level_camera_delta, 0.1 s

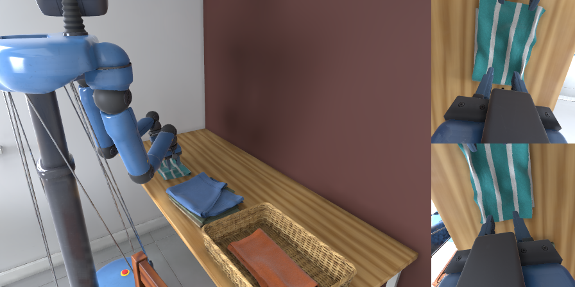R -229 731 1414, 1 96 27, 86 -14 48, 42. L -298 730 1540, 25 95 -17, -87 14 -48, 41. Base. Camera 805, 0 39 92, 100 0 0

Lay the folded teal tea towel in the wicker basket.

R523500510495501504503 L521500512501499507503
